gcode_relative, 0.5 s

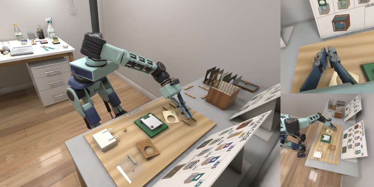R 703 -70 874, 78 -24 -58, -29 -96 0, 7. Base. Camera 781 -732 1379, -40 74 -54, 86 50 5

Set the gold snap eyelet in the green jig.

G91 G1 X-77.8 Y-80.1 Z9.1 A-0.1 B-0.2 C-7.1 S0.0
